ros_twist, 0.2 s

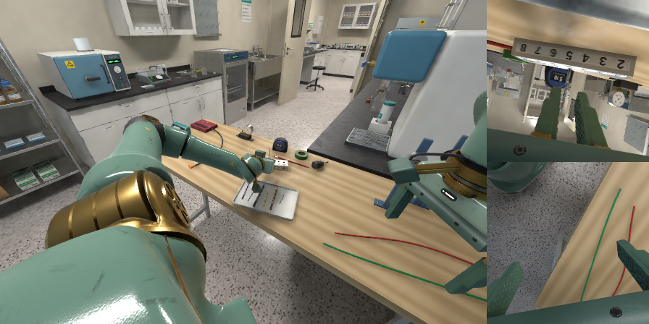R 447 97 228, 0 0 -100, 43 90 0, 110. L 497 594 70, 71 57 -41, -62 78 0, 18. Camera 123 78 502, 38 72 -57, 88 -47 0

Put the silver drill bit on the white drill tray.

right_twist: {linear: {x: 0.000, y: 0.000, z: 0.000}, angular: {x: 0.00, y: 0.00, z: 0.00}}
right_gripper: {position: 0.110}
left_twist: {linear: {x: 0.022, y: 0.020, z: -0.010}, angular: {x: 0.00, y: 0.00, z: 0.00}}
left_gripper: {position: 0.018}
